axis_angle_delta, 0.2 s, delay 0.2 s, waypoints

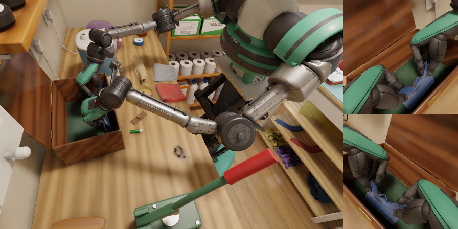R 616 -63 102, -15 25 -96, 94 33 -6, 1, tips 16 36 126, 22 52 126, 3 53 126, -13 47 121, -27 49 109. L 608 25 103, -13 -27 -95, -97 25 6, 0, tips 15 -38 125, 21 -53 127, 4 -52 126, -12 -47 122, -28 -49 109. Base. Camera 545 465 614, -28 -56 -78, -94 34 10

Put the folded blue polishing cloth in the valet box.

right position: 3.4 0.1 -2.3; rotation: 0.02 -1.00 0.00 5.3; gripper: 0.0; thumb: 0.3 3.5 -1.6; index: -0.3 -1.9 -0.8; middle: 0.2 -1.0 -0.5; ring: 0.0 0.1 0.1
left position: 3.4 0.1 -2.2; rotation: -0.01 -1.00 -0.01 5.3; thumb: 0.4 -3.3 -1.5; index: -0.2 2.1 -0.9; middle: 0.1 0.9 -0.5
base: 0.1 -0.1 0.0
